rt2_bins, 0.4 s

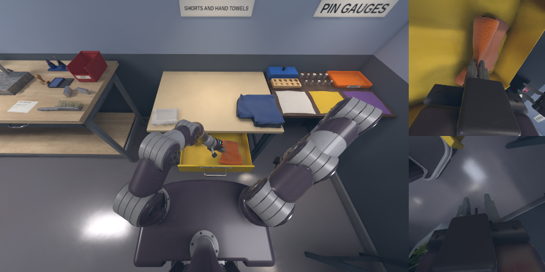R 263 -419 806, -2 0 -100, 83 -55 -2, 35. L 432 -130 728, 1 -61 -79, -2 -79 61, 8. Base. Head 0 58. Camera 11 -3 1592, 53 0 -85, 0 -100 0

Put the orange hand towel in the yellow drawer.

0 128 128 128 128 128 128 161 128 137 120 128 128 128 243 128 128 128 128 128
